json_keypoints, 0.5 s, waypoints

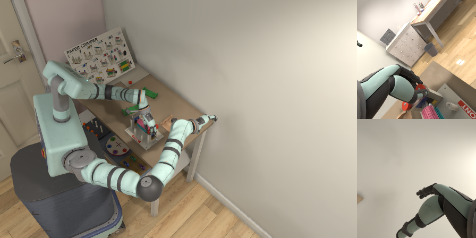R 648 -239 313, 47 7 -88, 87 13 48, 81, tips 13 -10 103, 18 89 104, 3 90 105. L 451 -40 123, 0 1 -100, -32 95 1, 12, tips 19 -28 104, 20 -53 106, 5 -52 104. Base. Camera 81 -863 1363, 34 52 -78, 89 -45 9
{"right": {"points": [591.6, -247.7, 418.0, 604.7, -245.9, 288.5, 692.0, -232.6, 336.7], "thumb": [12.6, -10.4, 103.3], "index": [17.8, 89.0, 104.3], "middle": [3.4, 89.6, 105.3]}, "left": {"points": [451.2, -40.8, 242.8, 446.3, -24.5, 122.9, 456.4, -55.2, 122.7], "thumb": [19.3, -27.7, 104.1], "index": [20.4, -53.1, 105.8], "middle": [4.6, -52.0, 104.3]}, "base": [0.0, 0.0, 0.000]}

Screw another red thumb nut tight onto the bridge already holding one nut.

{"right": {"points": [590.6, -247.7, 418.3, 603.8, -246.1, 288.9, 691.1, -232.8, 337.1]}, "left": {"points": [450.0, -40.2, 242.9, 448.1, -30.5, 122.9, 451.6, -50.1, 122.9], "thumb": [11.9, -53.4, 91.8], "index": [17.8, -36.9, 99.7], "middle": [4.9, -42.5, 99.8]}, "base": [0.1, 0.0, 0.000]}
